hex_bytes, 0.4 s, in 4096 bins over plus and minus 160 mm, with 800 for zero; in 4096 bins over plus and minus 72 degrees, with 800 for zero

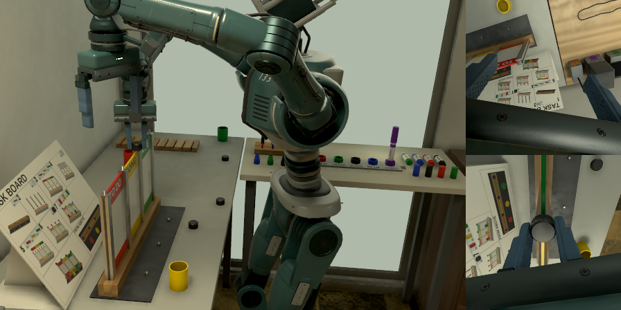R -250 479 1255, 0 100 1, 99 0 16, 28. L -218 274 877, 0 100 0, -56 0 -83, 110. Base. Camera 763, 1 37 93, 100 -3 0

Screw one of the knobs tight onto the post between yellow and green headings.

8048038018028026B39B2800800800800800800000800800800
